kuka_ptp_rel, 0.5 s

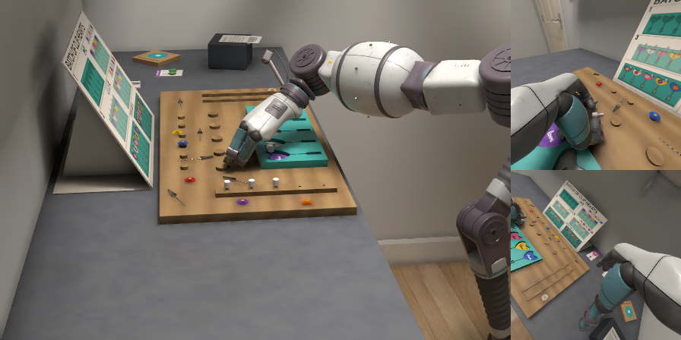R joints 26 143 -35 123 -22 6 153, 537 -546 283, 0 0 -100, 100 0 0, 119, tips 21 -14 152, 30 130 154, 6 130 155. L joints 92 20 -88 93 15 -82 134, 826 -76 19, 40 -35 -85, -73 -68 -6, 11, tips 24 -36 133, 26 -81 135, 9 -55 92. Torso joints 442. Camera 1542 1374 696, -43 -81 -40, -88 47 0

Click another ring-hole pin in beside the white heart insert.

R: PTP_REL {A1 0.05, A2 0.03, A3 -0.02, A4 0.05, A5 0.00, A6 -0.01, A7 0.00}
L: PTP_REL {A1 0.01, A2 0.14, A3 0.04, A4 0.24, A5 0.00, A6 -0.10, A7 0.00}
L: GRIP(2.5)
L: SET_thumb({thumb_x 0.5, thumb_y -4.3, thumb_z -0.5})
L: SET_index({index_x 1.0, index_y 9.1, index_z 0.2})
